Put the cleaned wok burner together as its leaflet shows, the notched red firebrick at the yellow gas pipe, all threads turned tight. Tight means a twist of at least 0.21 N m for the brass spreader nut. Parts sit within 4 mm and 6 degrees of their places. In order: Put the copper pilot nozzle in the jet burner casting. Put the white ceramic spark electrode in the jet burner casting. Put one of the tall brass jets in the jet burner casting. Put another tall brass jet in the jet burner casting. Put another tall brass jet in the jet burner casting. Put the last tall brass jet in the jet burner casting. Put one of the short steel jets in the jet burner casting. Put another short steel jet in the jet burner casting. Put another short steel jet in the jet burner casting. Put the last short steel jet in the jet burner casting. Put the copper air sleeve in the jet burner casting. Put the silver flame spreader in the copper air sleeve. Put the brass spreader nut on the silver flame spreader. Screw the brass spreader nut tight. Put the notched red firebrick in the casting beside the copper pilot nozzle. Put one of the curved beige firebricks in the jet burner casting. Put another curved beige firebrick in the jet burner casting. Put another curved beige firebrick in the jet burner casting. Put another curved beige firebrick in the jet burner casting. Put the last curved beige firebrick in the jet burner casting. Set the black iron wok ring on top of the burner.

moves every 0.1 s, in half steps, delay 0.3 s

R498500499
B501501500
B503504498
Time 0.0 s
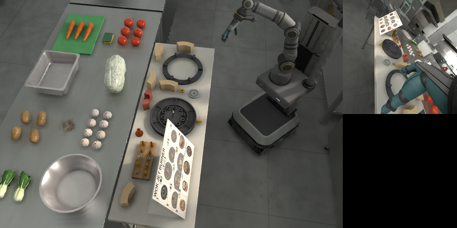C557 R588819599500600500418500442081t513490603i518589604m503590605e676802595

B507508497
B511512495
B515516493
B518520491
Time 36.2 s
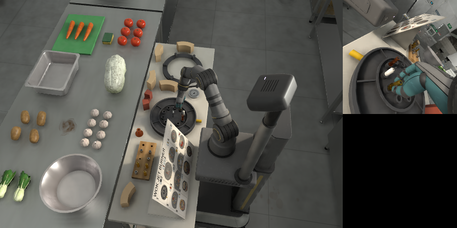C557 R512875509500600500456500410007t513530605i518551605m503547605e540777479

Rt501506499i499496499m500499500
Rt500502500i500499500m500499500
Rt500499500i500501500m500501500
R500502500500498500500t500499500i500501500m500502500
R500498500t500498500i500502500m500503500
R500490500t500498500i500502500m500503500
R498476499t500494500i500506500m500507500
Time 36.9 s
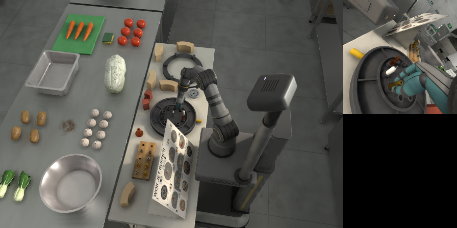C557 R512876509500600500456500410009t512528605i518552605m503547605e540777479

R495460497t500490499i500510500m500511500
R481440482501496498500i500507500
R459428461500488500500i500503500
R428442429500476500500
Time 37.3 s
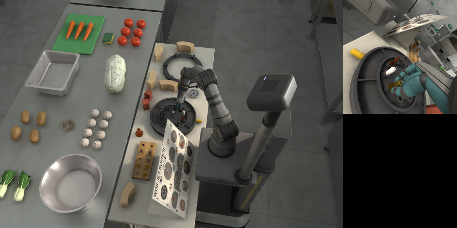C557 R512874509499600500457500410017t512525605i518556605m503553605e541776478

R400468399500466500500e463480449
R385490379498458499500e449492451
R378500367498454499500
R382504362500452500500
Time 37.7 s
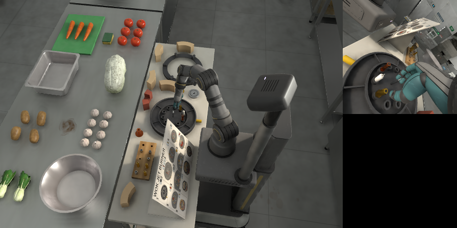C557 R505864503499600500463500407031t512518604i518561605m503561605e539770471

R386506356500450500500
R396506350500450500500
R403506346500448500500
R418504339499448502500
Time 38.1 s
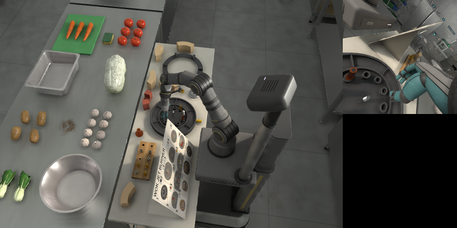C557 R488864485500600500484500401031t512518604i518561605m503561605e532770466

R431506334499446502500
R452506326499446502500
R468506323500446500500
R482506325500446500500
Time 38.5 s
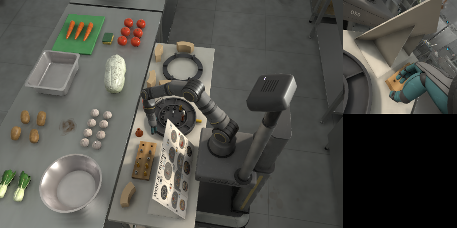C557 R470865458500600500516500401031t512517604i518561605m503561605e521774457

R489508335499450502500e464518430
R494516371499460502500
R498526410499472502500
R497526452
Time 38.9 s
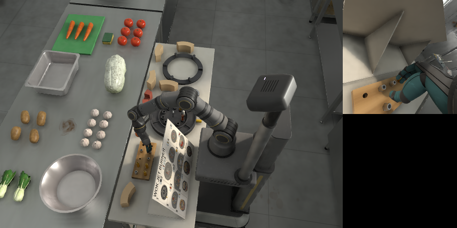C557 R465866430500600501545500411031t512517604i518561605m503561605e515777447

R499522477
hold
R500506500
hold
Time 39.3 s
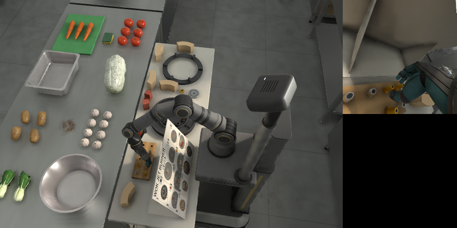C557 R464870415500600500558500419031t512517604i518561605m503561605e511780441

hold
hold
hold
R502520501t501504501i500495500m501496501
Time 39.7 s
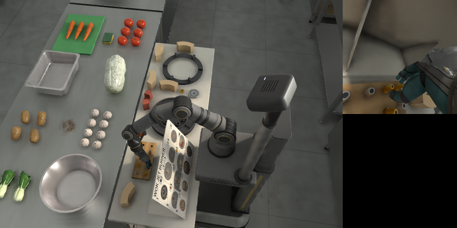C557 R464871415500600500558500419031t512517604i518561605m503561605e511780441

R502540501
R502546501t501504500i500494500m500495500
R500540503t500505500i500494500m500494500
R500524503t500505500i500494500m500494500
Ri500494500m500494500
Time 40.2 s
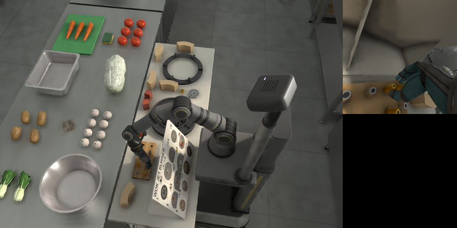C557 R464874415500600500558500419025t513520605i518558605m504558606e510781441

R502504501500498500500t500505500i500494500m500494500
Rt500505500i500494500m500494500
Rt500503500i500498500m500494500
Ri500498499
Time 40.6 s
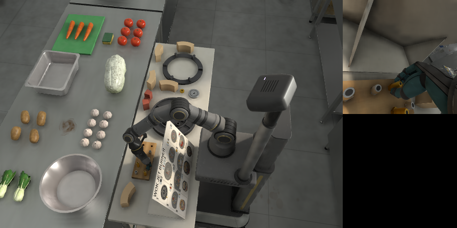C557 R464879415500600500558500419014t513525605i518551606m504551606e508784442

Rt500507498i499495498m500498498
R499498502t500509497i499494498
R499496502t500507498i499495499
R499490502
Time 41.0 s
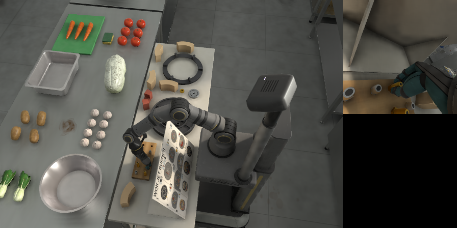C557 R465879415500600500559500419008t513526605i518548606m503546606e508784442

R499476502i500495498
R501462506500502500500
R503436520500506500500
R509420543500514500500t501507498
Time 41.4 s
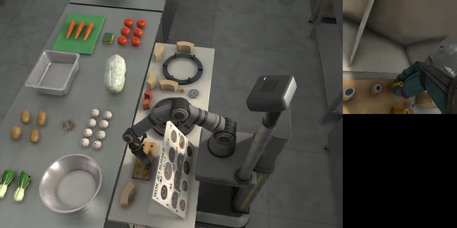C557 R464878415500600500559500419008t512527605i518548606m503547605e508784442

R517428583500526500500i499494498
R525454623498538499500t501508498
R530478651498548499500
R534494664498552499500
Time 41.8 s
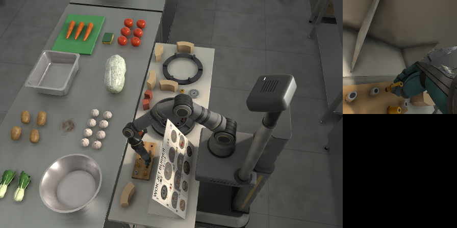C557 R465869419499600500555501417007t512527605i518547606m503547605e512779443

R537498669501552498500e538484554
R542502669501554498500e536492553
R545500669501554498500e533498553
R547502668500554500500e532504555
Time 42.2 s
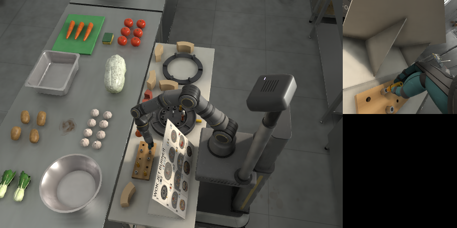C557 R470865445500600500529500404007t512527605i518547606m503547605e521772454

R550502665500552500500
R554502666500552500500
R558502664500552500500
R562502662501552498500
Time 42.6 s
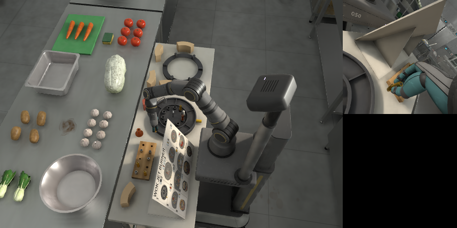C557 R477865472500600500500500400007t512527605i518547606m503547605e526772462

R562502654501550498500
R557504641503546500500
R544514607502536501500
R530526572502524501500
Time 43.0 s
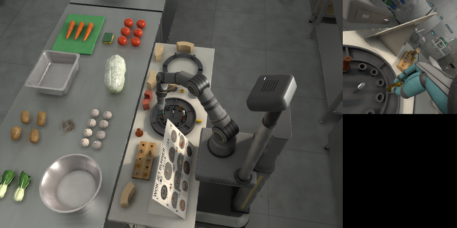C557 R485865494500600499475499403007t512527605i518547606m503547605e530775470

R515526538
R504520518500506500500
R501512506
hold
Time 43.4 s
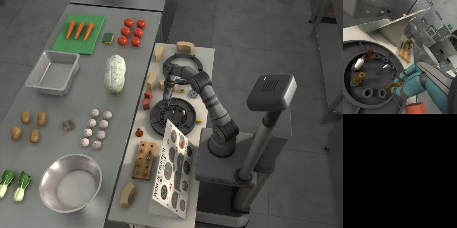C557 R493868511500600500457500410007t512527605i518547606m503547605e534781479

R500502500
hold
hold
R502502497
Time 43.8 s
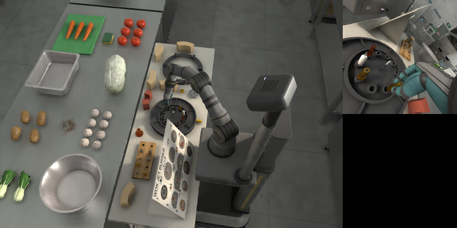C557 R493870512500600500456500410007t512527605i518547606m503547605e534782479

R502504494
hold
R500506497
R501508498
R500514500
R500516500
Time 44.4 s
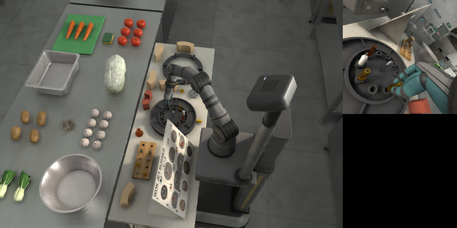C557 R493871512500600500456500410007t512527605i518547606m503547605e534782479

R499520502
R499520502
R500518500
R500512500
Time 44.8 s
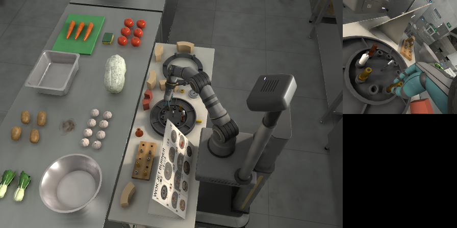C557 R493873512500600500456500410007t512527605i518547606m503547605e533783480

hold
hold
hold
Rt501504499i500497499m500499500
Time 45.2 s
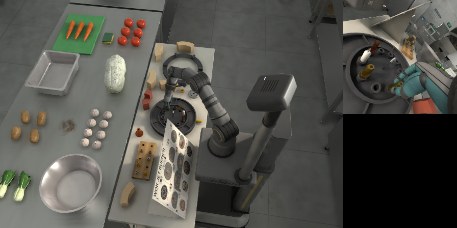C557 R493875512500600500456500410007t512527605i518547606m503547605e533784481

Rt500499500i500499500m500499500
R500502500500498500500i500501500m500501500
R500500500t500498500i500502500m500502500
R500496500t500498500i500503500m500503500
R500490500t500497500i500503500m500503500
R500478500t500493500i500509500m500509500
R498462496500502500500t500492500i500511500m500511500
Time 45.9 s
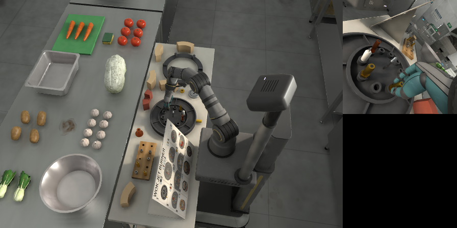C557 R493876512500600500456500410012t512525605i518550606m503549606e533785481

R487440481500500500500t501495500
R473426459500498500500
R451440421500494500500
R431466387500490500500
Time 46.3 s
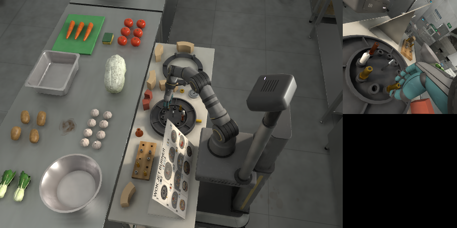C557 R493871511500600500456500410029t512518605i518560606m503559606e534782479

R416490362500486500500
R412500352500486500500e468474438
R412502347500486500500
R415504347500486500500
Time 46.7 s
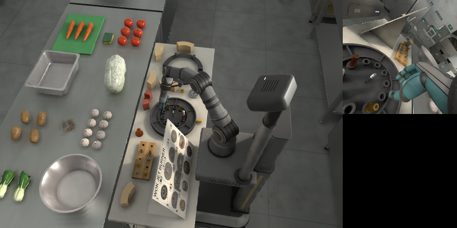C557 R485863499500600500459500409031t513518605i518561606m503561606e533775473

R417504343500486500500
R420506343500484500500
R424506341500486500500
R430506340500486500500
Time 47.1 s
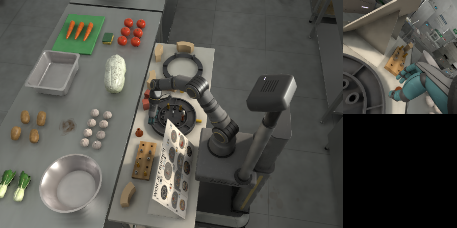C557 R470864472500600501468501405031t513518605i518561606m503561606e527771462

R439506337499486502500
R450506332499484502500
R462508336499484502500
R472510345500486500500
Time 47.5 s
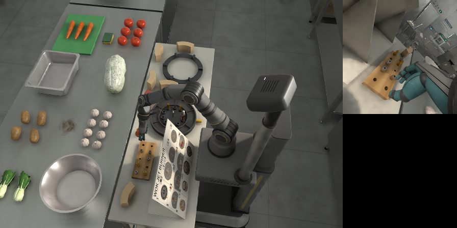C557 R459865450500600501474501403031t513518605i518561606m503561606e523772456

R482518380500490500500
R491528420e478516469
R496528458499496502500e483514483
R498522482
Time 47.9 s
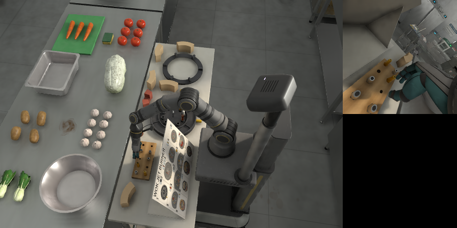C557 R453867424500600501482501402031t513518605i518561606m503561606e518773448

R499512494
hold
hold
hold
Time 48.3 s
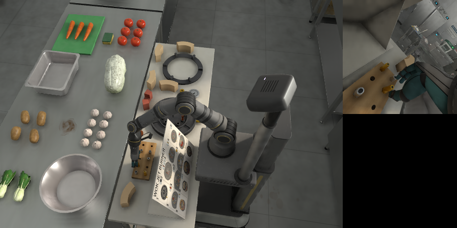C557 R452871417500600501485501401031t513518605i518561606m503561606e515776444

R500520503t500505500i500495500m500497500
R500540503498500499500t500507500i500493500m500494500
R500548503t500507500i500493500
R499540502t500506500i500492500m500494500
R500524500t500506500i500493500m500494500
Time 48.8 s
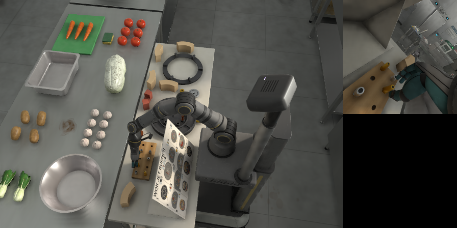C557 R452872417500600501485500401030t513518605i518561606m503560606e514776444

R500512500t500506499i500492499m500494499
Rt500506499i500492499m500494499
Rt500500499i500498499m500494499
Rm500495500
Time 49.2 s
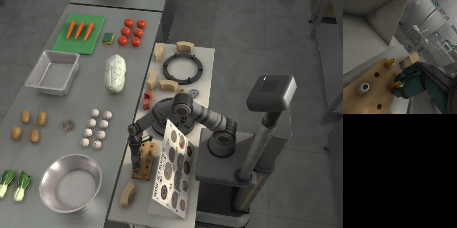C557 R452879417500600500485500401012t513527605i518550606m503552606e511780445

Rt500504499i499495499m500501500
Rt500509498i499493498m500501499
Rt500508498
R499496502i500495498
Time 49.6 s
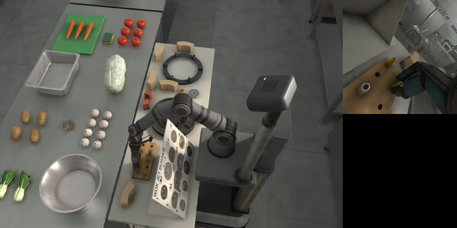C557 R452879417500600500485500401009t513526605i518548606m503546605e511780445

R499490502
R500476500m501499500
R501458506
R504434525
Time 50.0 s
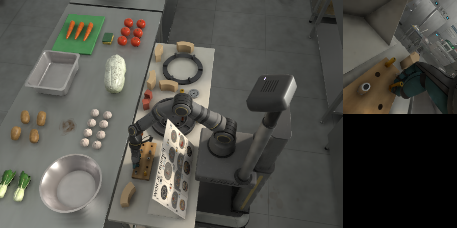C557 R452879417500600500485500401008t512528604i518548606m503549605e511780445

R507418552500502500500i499494498m500498499
R518432596t502506499
R528458633t502507498
R545484657500502500500t502508498i499493498m500498499
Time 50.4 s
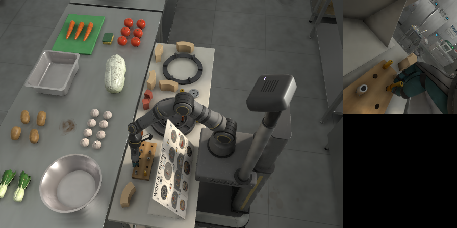C557 R452874417500600500485500401008t512528604i518548606m504549605e514777445

R561496666500504500500
R578500663e536488550
R591500658e536488545
R601502652500502497500
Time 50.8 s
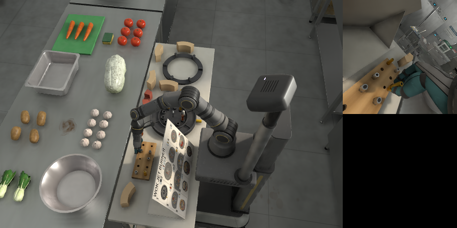C557 R457865438500600500483500401007t512528604i518548606m504548605e521772453

R607502647500502497500
R609502641501504498500
R603504632
R582514602
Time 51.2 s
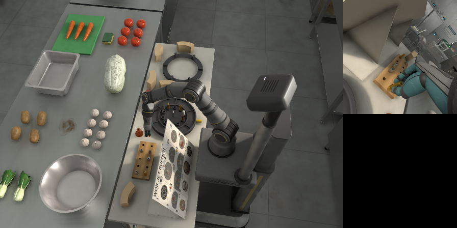C557 R469865461499600500482500402007t512528604i518547606m504548605e525771458

R555524571
R529528538
R513522519
hold
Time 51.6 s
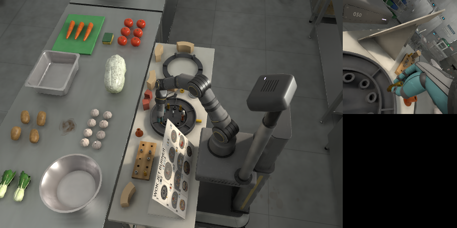C557 R485866482500600500480500402007t512528604i518547606m504548605e531771466

hold
hold
hold
hold
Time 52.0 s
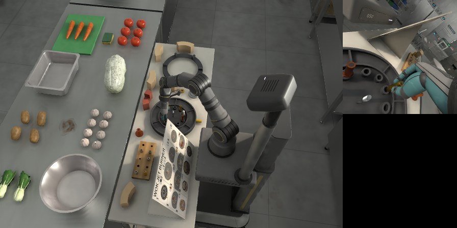C557 R489870487500600500480500402007t512528604i518547606m504548605e531773469

hold
R500500497
hold
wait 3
R500502497t503508498
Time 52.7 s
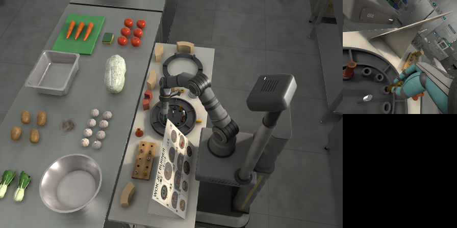C557 R489870486500600500480500402007t512528604i518547606m504548605e531773469

R501504496
R501510496
R501514498
R500518500
R500518503
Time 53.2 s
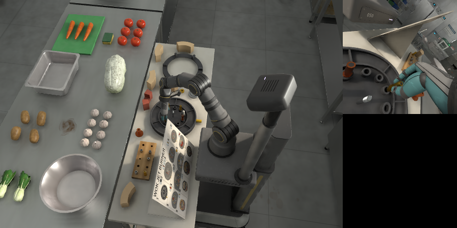C557 R489871486500600500480500402007t513528605i518548606m504548605e531773468

R500518503
R500516503
R499512502
hold
